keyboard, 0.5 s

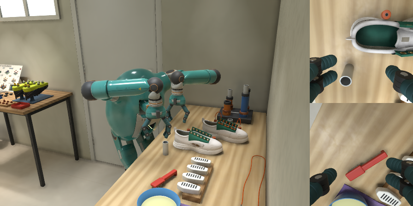R -7 505 1017, 1 100 1, 97 -1 23, 64, tips 0 -41 146, 12 40 147, -12 40 147. L 106 531 1258, 0 100 1, 91 1 -41, 63, tips 0 41 145, 12 -40 147, -12 -40 147. Base. Camera 710, -1 32 95, 100 3 0

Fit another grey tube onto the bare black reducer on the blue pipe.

L> a64 f52 s53
